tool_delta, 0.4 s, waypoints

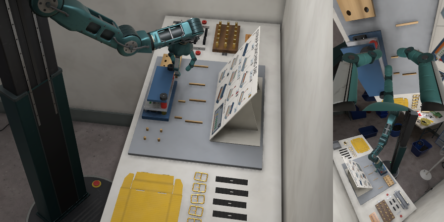R 39 1226 1585, 0 100 1, 67 0 -74, 38, tips 0 -24 151, 25 15 153, -25 14 152. Base. Camera 1358, -1 68 73, 100 2 0

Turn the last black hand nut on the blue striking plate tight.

R471494501500499499503t500496502i500500500m500500500 B500500500
